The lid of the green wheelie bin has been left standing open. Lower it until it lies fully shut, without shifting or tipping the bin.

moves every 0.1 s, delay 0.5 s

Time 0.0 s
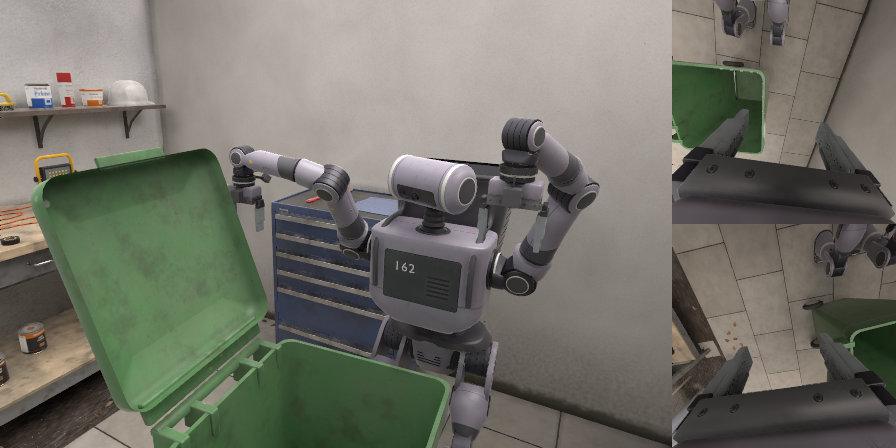C518 R434611582500600501587501451094e499570554 L589581463499600499587500451094e638561503

hold
R500498500 L500498500
R500493500e500493500 L500493500e500493500
R500486500e500485500 L500486500e501485500
R500480500e500479500 L500480500e500479500
R500475500e500478501 L500476500e498479500
R500473500e500478501 L500474500e495477502
R500477500e500479500 L500477500e497478502
R500480500e500480500 L500479500e500479500
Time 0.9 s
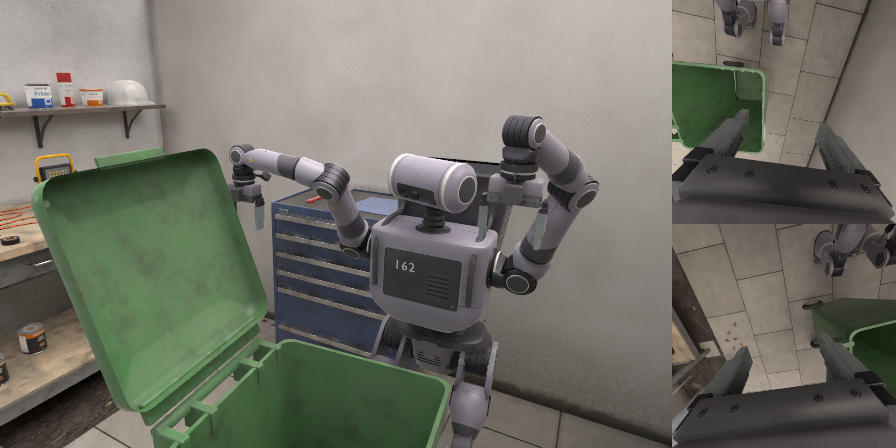C518 R434608582500600501587501451094e499567554 L589577463499600499587500451094e638558503

R500480500e500479500 L500480500e501480499
R500480500e500480500 L500480500e501480499
R500479500e500479500 L500479500e499479501
R500480500e500480500 L500480500e500480500
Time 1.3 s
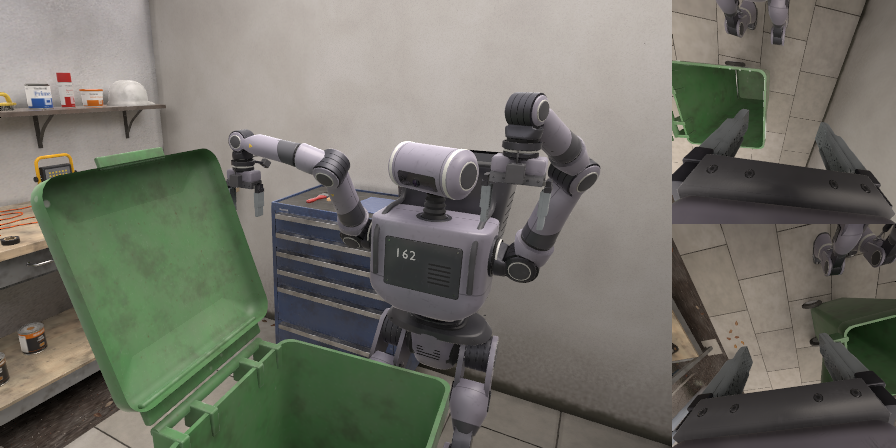C518 R434597582500600501587501451094e499558554 L589567463499600499587500451094e637548503

R500481500e500480500 L500481500e501480499
R500480500e500480500 L500480500e500480500
R500480500e500480500 L500480500e500479500
R500484500e500480499 L500483500e503481498
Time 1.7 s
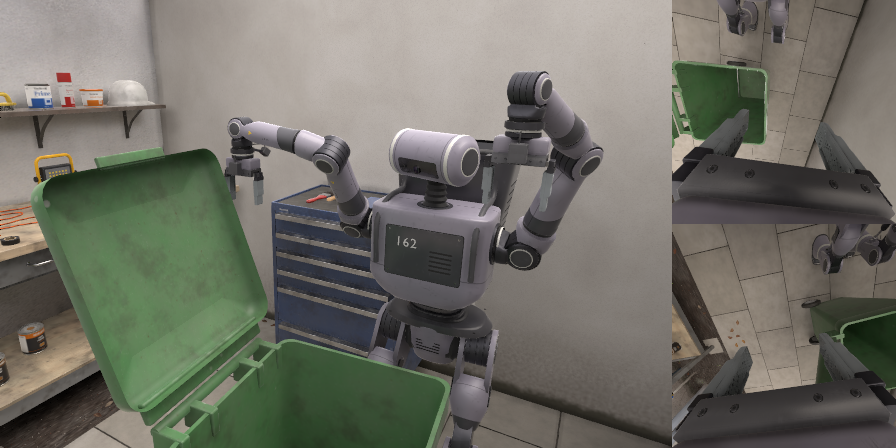C518 R434588582500600501587501451094e499548554 L589558463499600499587500451094e637539503

R500490500e500484498 L500490500e505485498
hold
hold
L500499500
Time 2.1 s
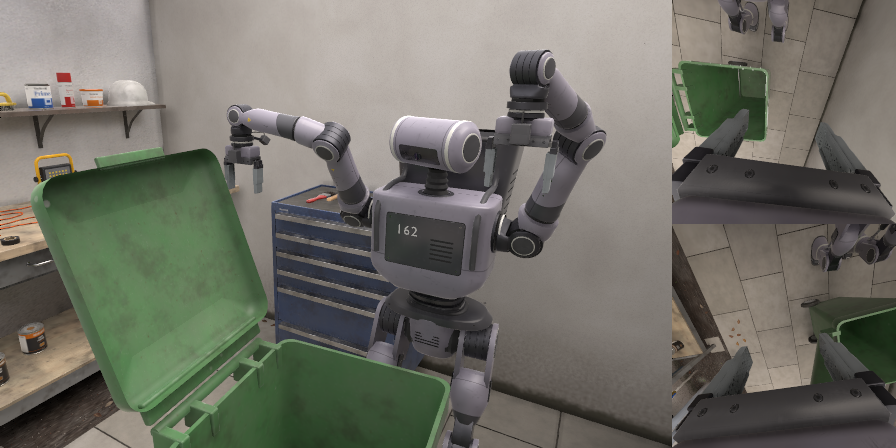C518 R434579582500600501587501451094e499540554 L589548463499600499587500451094e637530503

hold
hold
R501501497497500501500 L495500500499499502462
R501503492493500502500 L489500500497498504500
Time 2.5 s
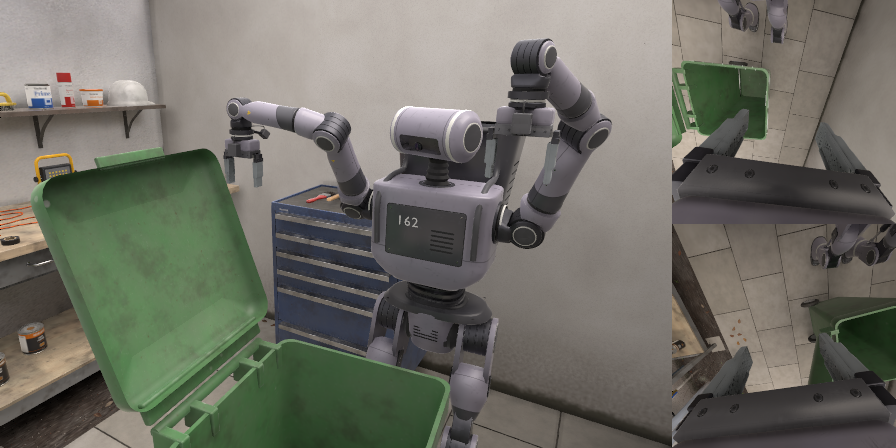C518 R434577582500600501587501451094e499536554 L589547463499600499587500451094e639527503

R501504488489500504500 L482500501495498506500e503502497
R501506486487500505500 L477500501494497508500e504503494
R501507485485500505500 L474500501493497510500e504503494
R501508484483500505500 L471499501493497510500e502503495
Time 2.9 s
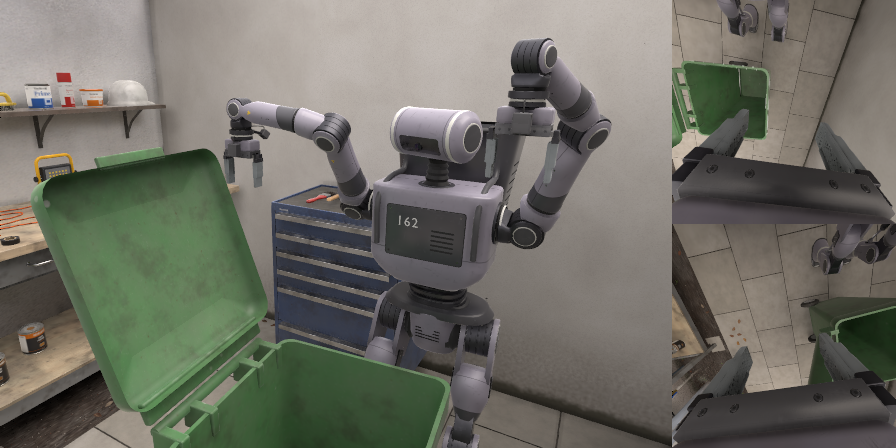C518 R434577582499600499587500451094e500536554 L588547463498600499587501451094e639527503

R500508485483500506500 L469499502493496510500e500503493
R500509485483500506500 L468499502492496511500e499504491
R500509486483499506500 L468499501492496511500e498505490
R500509487483499506500 L466499502492496511500e494505490
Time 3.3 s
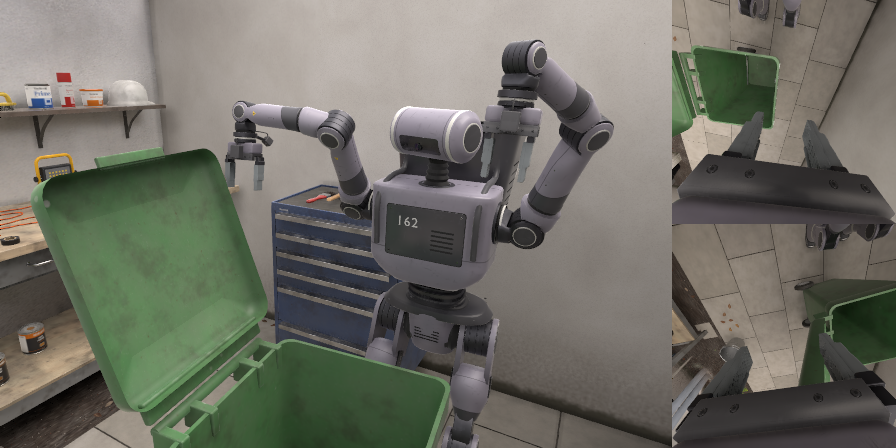C518 R435580575492597477587496451094e503533556 L578547463486598488589508455056e640527501

R499508488483500506500 L464499503493497510500e491505490
R499509487483500505500 L463498503493497510500e488504491
R500509488483500505500e495496510 L462497503493496511500e487500497
R499509489483500506500e491500504 L461497504492496511500
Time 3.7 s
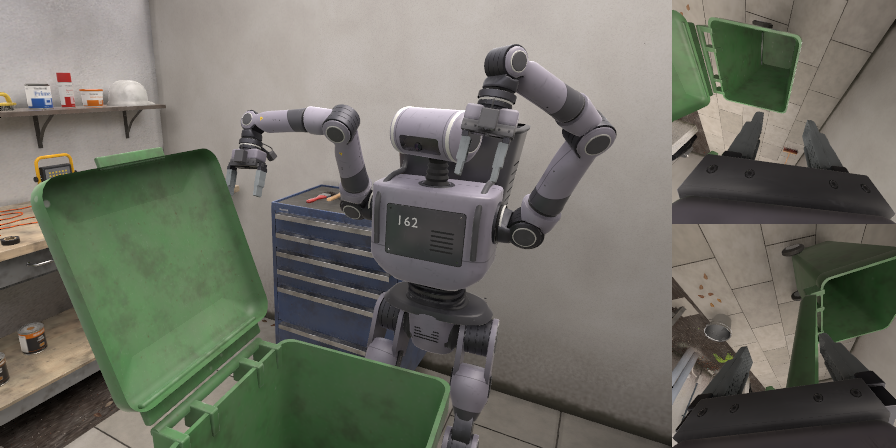C518 R435584569485589456588491454094e506530560 L566546464474594478590515458056e639529498

R499509490483500506500e486503501 L461497505493497510500
R499509490483500506500e483504502 L460497505493497509500
R499509490483500506500 L460497504493497509500
R498509491483500506500 L461497505494497509500
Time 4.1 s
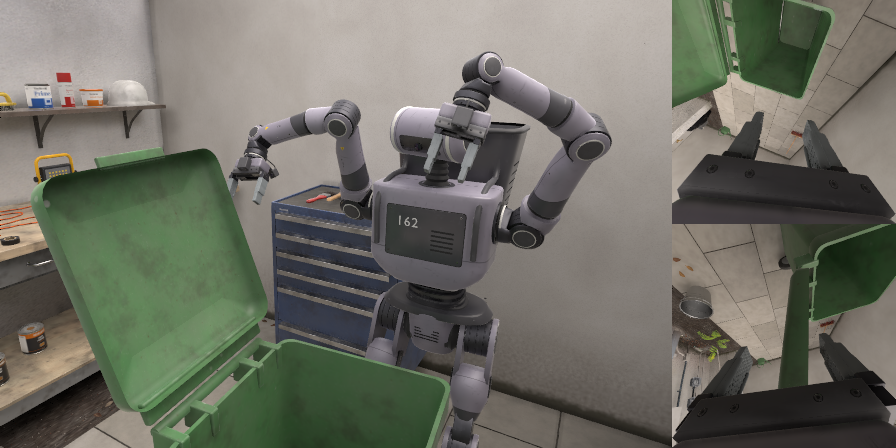C518 R434588564479573435589487457094e506528565 L550545465462586466589524461056e634530495

R499509491483499506500 L461496505494497509500
R499509491483499505500 L461496505494497508500
R499509492483499505500 L461497506495497507500
R499509493483500506500 L462497506495498507500
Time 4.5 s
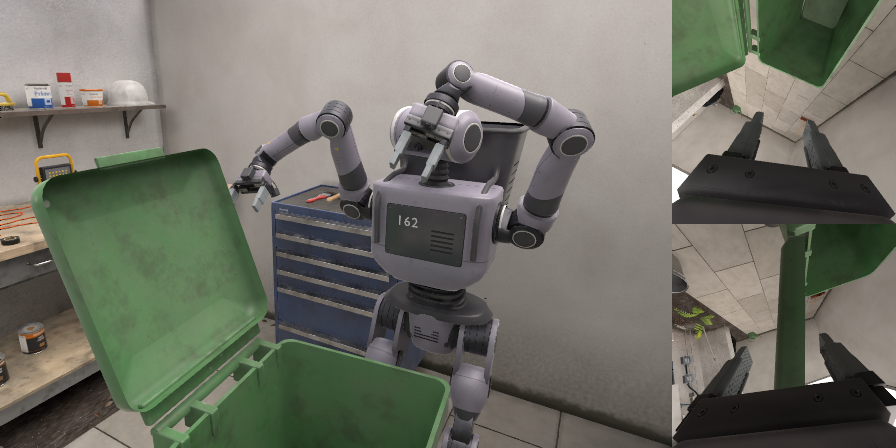C518 R434592559474552419591484461094e500528567 L533544467453576455587532463056e626528498

R499508493484500506500 L464497506495498506500
R499507494486500505500 L468496505496498506500
R499506496489500503500 L474497505497499504500e478503512
R500505497492500502500 L481498503498499503500
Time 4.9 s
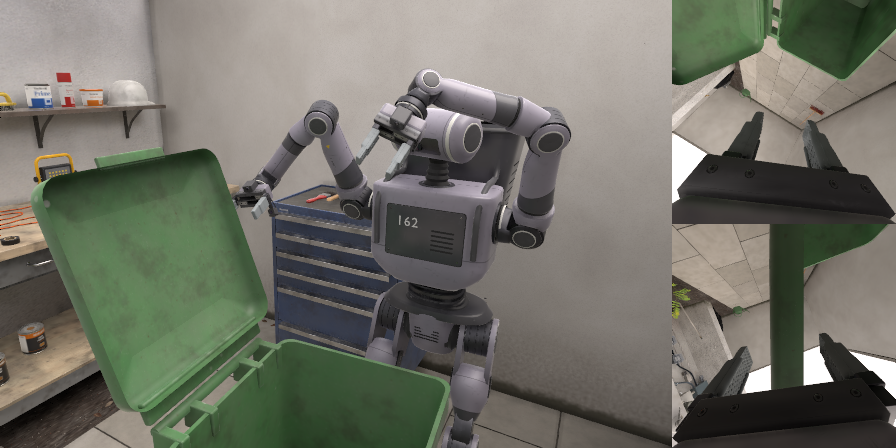C518 R434596556472527408592482466094e489529576 L516543469447566447584539464056e614528502

R500503498495499502500 L489498502
R500502499497499501500 L495500500499500501500
L499500500
hold
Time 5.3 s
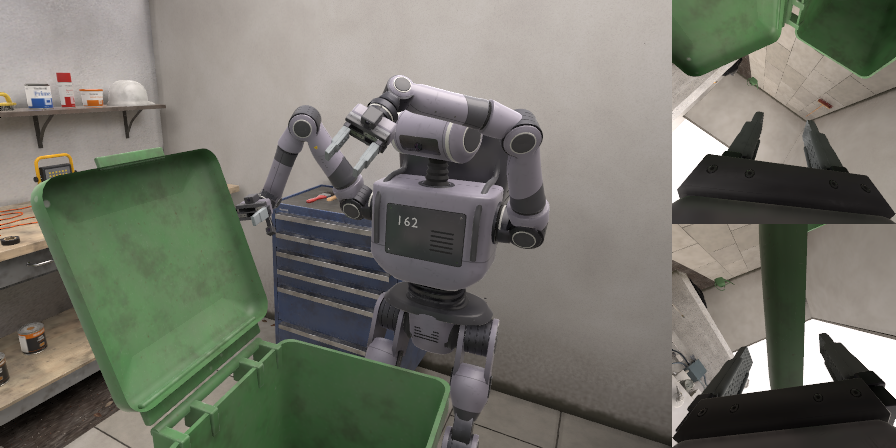C518 R433599553470505405594482470094e478533584 L502541471443558442582544463056e602530507

hold
L500500500
R500500498
R498499492
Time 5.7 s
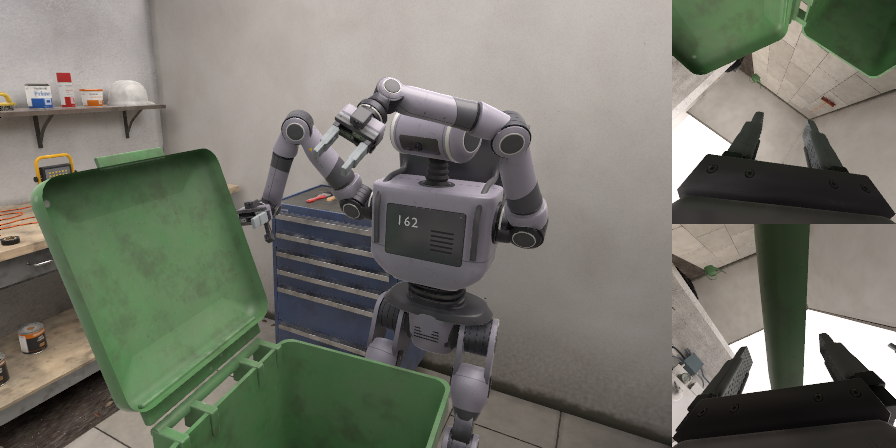C518 R433600553471499404594482472094e475536587 L499541472442557441582544463056e599531508

R496499484
R494499478
R493499476
R494499480
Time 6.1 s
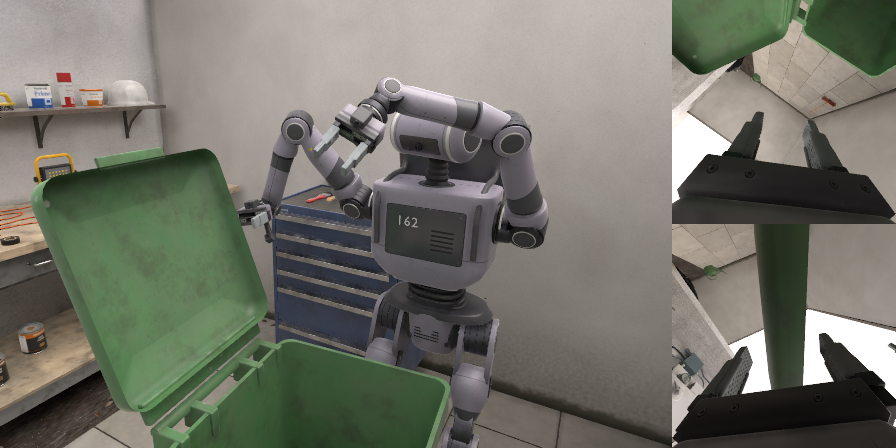C518 R433600552471499404594482472094e475535586 L499541472442556441582544463056e599530508

R496500484500500500487
R502498488500500502500
R509495489499498504500
R518493488499496506500
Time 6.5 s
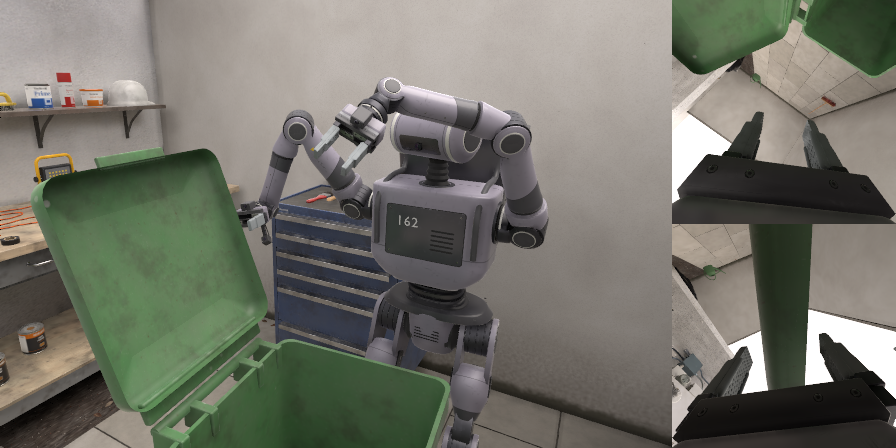C518 R431599544471499404594482472094e476535583 L499541472442556441582544463056e599530508

R525491486498495508500
R535490481498493510500
R542490476499490512500
R545494474500488513500
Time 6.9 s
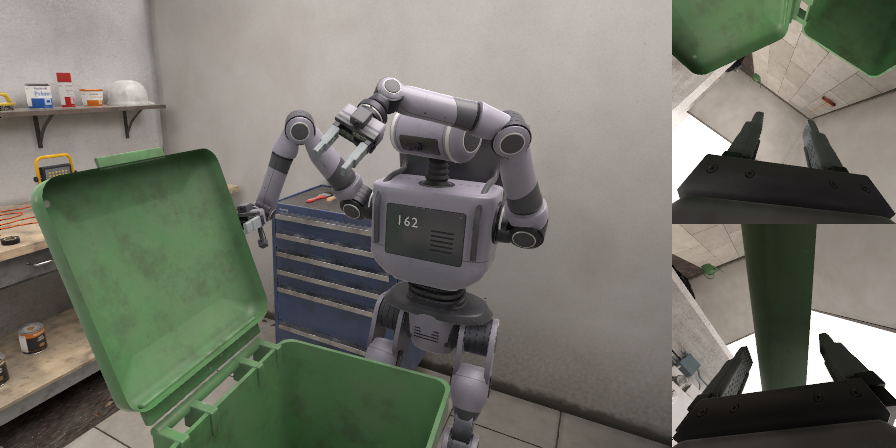C518 R432598537472497404595485473084e477535581 L499541472442556441582544463056e599530508

R545497474501488514500
R545501474502488513500
R545504476502488512500
R544508477503488512500
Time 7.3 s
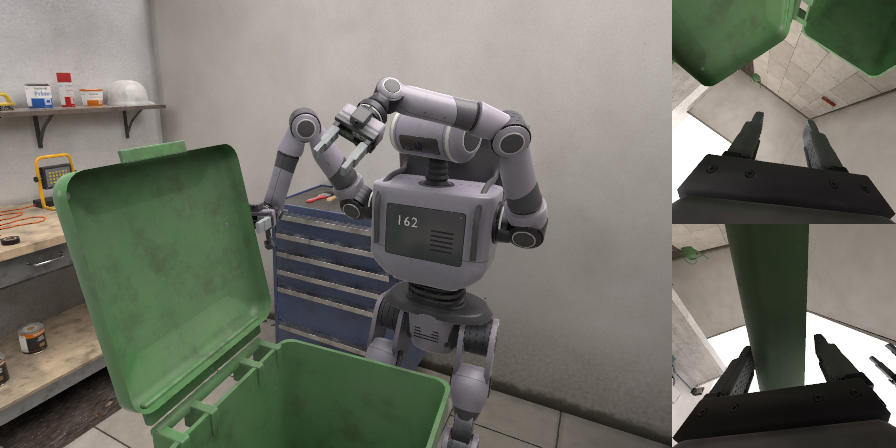C518 R445594531482492402598497482081e482532578 L499541472442556441582544463056e599530508

R541510478505488512500
R537512480505489511497e530506464
R532512482505490509500e539514451
R526511484505491506496e536517456
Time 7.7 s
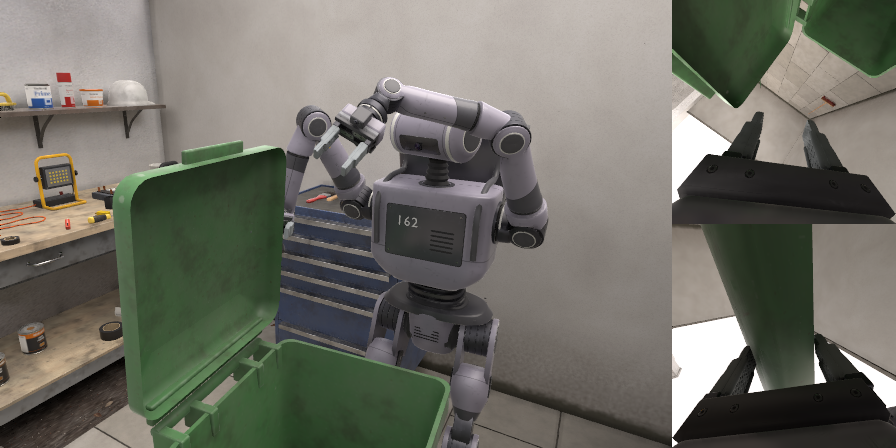C518 R464594520500492400599517499081e488531571 L499541472442556441582544463056e599530508

R519509487504492504500e527515468
R512505490502493501493e516510482
R507503492501493499504e507507491
Re500503497
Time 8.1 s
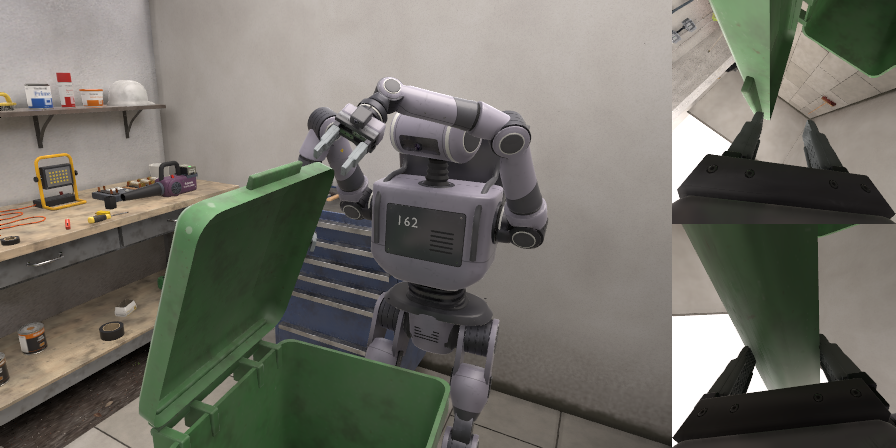C518 R480599513513500401593533512085e501534556 L499541472443556441582544463056e599531508

hold
R500499494
hold
hold
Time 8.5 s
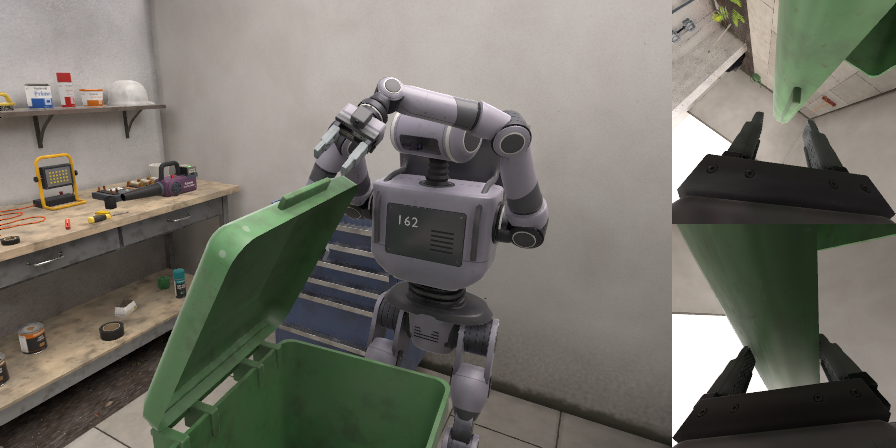C518 R486602511516504401590539516085e510538547 L499541472442556441582544463056e599531508

hold
L500509495501500501486
L501518491501500503500
L499521489
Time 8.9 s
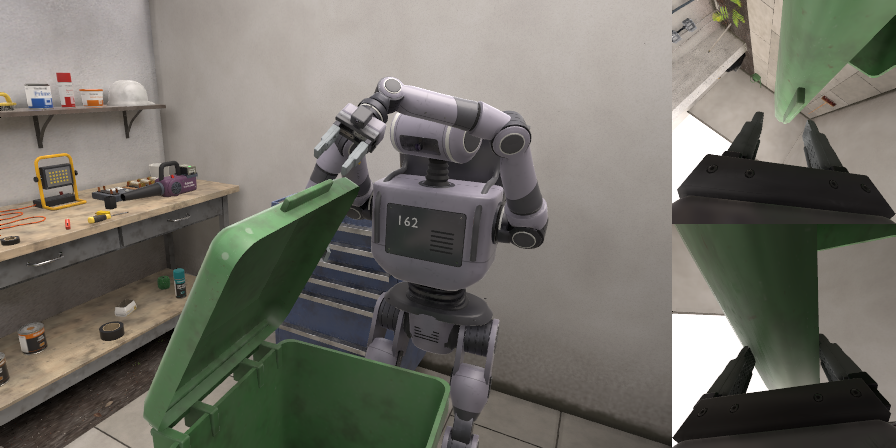C518 R486602511516504401590539517085e510539547 L499541472442556441582544463056e599531508

L495519491501500501464
L492516494
R500499494501494496510 L492512496
L495506496
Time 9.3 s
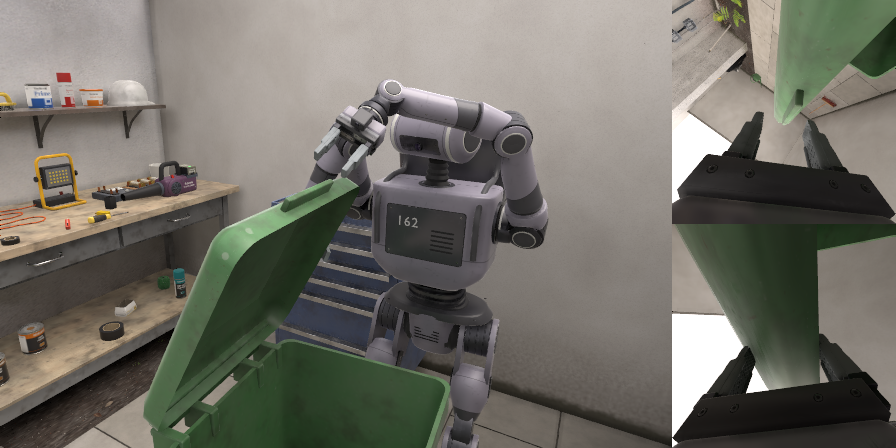C518 R486602511516504401590539517085e510539547 L499544471441556441581546463050e601531507

hold
L499501498
hold
hold
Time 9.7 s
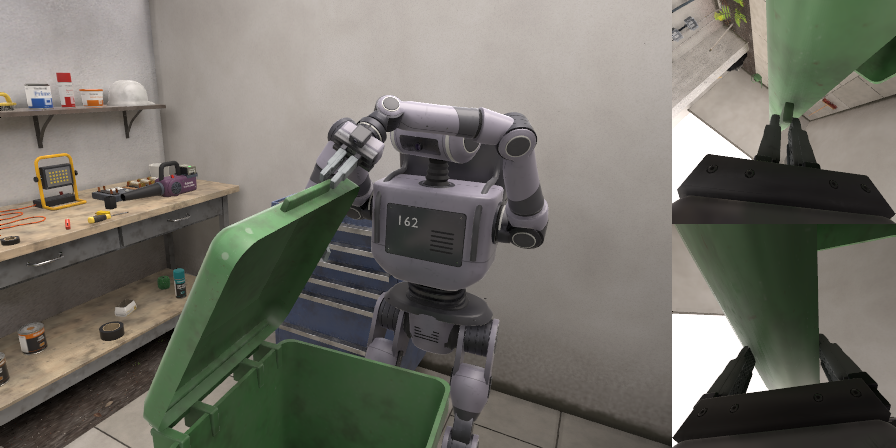C518 R486602511517504401590539517085e510539547 L497551468441555441580547464014e600532505

hold
hold
R499501501
R497504511e482498507
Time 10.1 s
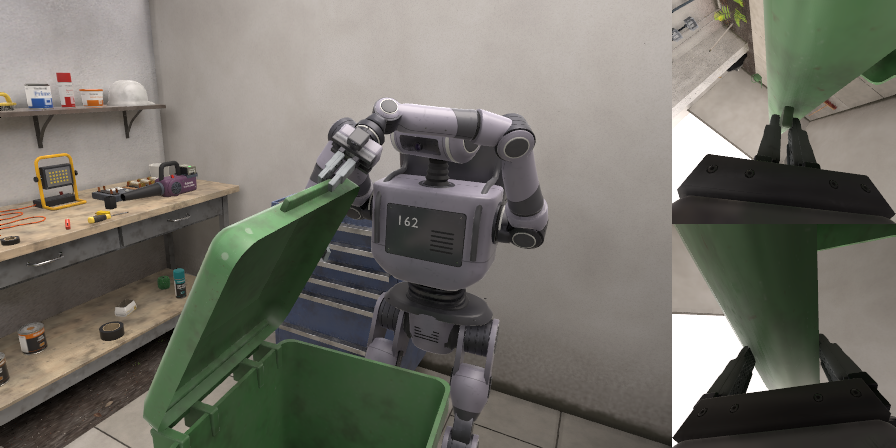C518 R486602511517504401590539517085e510538547 L497551468441555441580547464014e600532504

R494508524e464496517
R488511535e449496529
R486511539e446498538 L499501501500500501500
R488509535e456499537 L504504498501500502500
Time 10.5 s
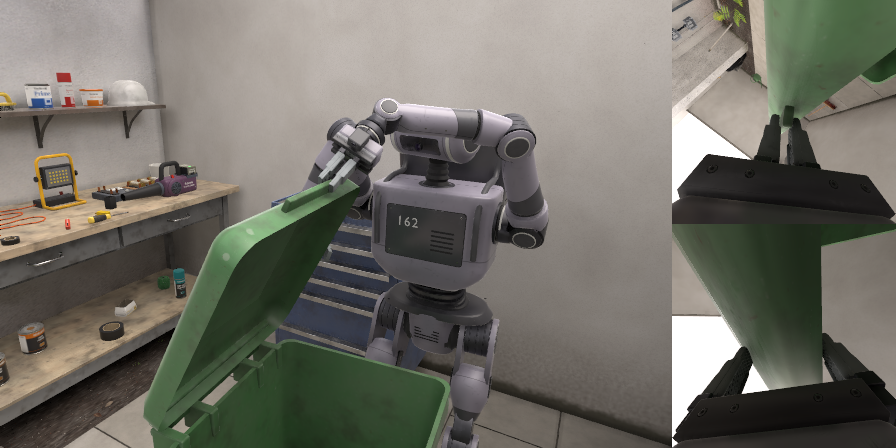C518 R486602510521504402591537521094e509539547 L497551468441556441580547464015e600532504

R492507527500500500500e470501530 L510508495503501502500
R496504514e485501517 L518513492504501503500
R498501504 L524518488505501505500
L531524484507502507500
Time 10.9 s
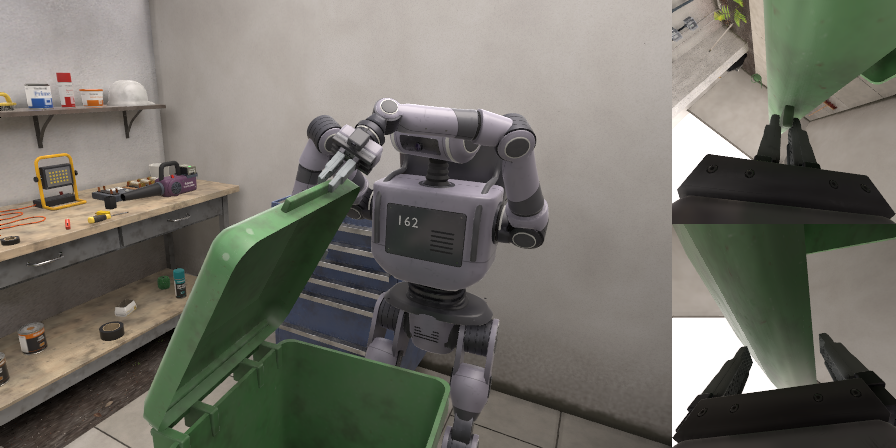C518 R481607525521504402591536521094e490537558 L497551467440555441580548464015e600532504

L536529482508503508500e547506472
L537532481508503508500e548512470
R500500500 L536533482508503508500e547521467
L535535484508503509500e545525470
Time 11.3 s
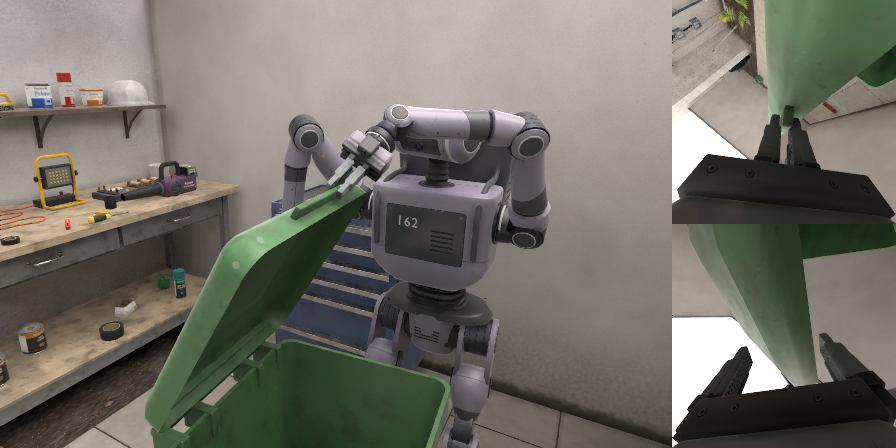C518 R479608530521504402591536521094e482537566 L504556464437555445577553465015e610530500

L533536484508503509500e543528475
L532538485508503509500e542536473
L530539486508503508500e540541475
L529540486507504508500e537541481
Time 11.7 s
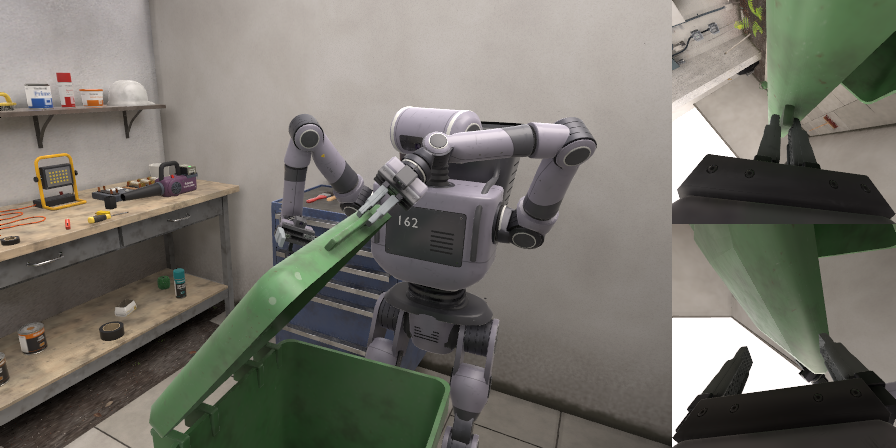C518 R479608530521504402591536521094e482537566 L521571456427552456567568469015e631535487

L527541487507504509500e535546485
L525542488507504509500e533550488
L524544488507504509500e529547493
L522545489507504509500e523538498
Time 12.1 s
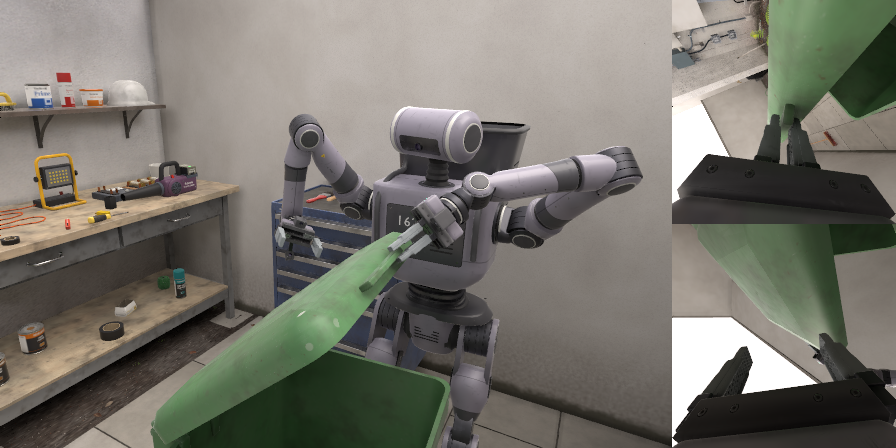C518 R479608530521504402591536521094e482537566 L535588449419546465556579475015e649550476

L521546490507504509500e517532500
L519547491506504509500e511527500
L517547491506504509500
L515548493506504509500
